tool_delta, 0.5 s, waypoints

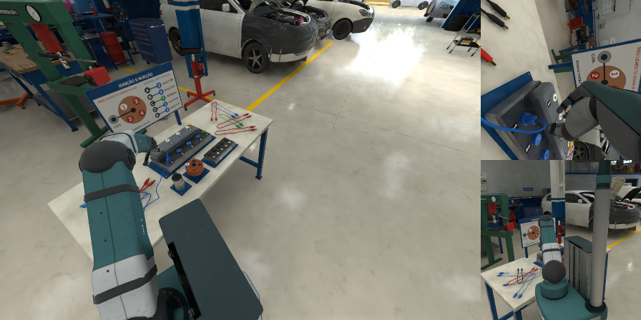R -449 655 698, 30 82 50, -85 -1 53, 13, tips 15 27 124, 16 66 125, 7 43 74. Base. Head -124 47. Camera 1625, 0 73 69, 100 0 0

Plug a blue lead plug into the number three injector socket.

R556479462498505498502t500500500i500502500m500500500 B500500500
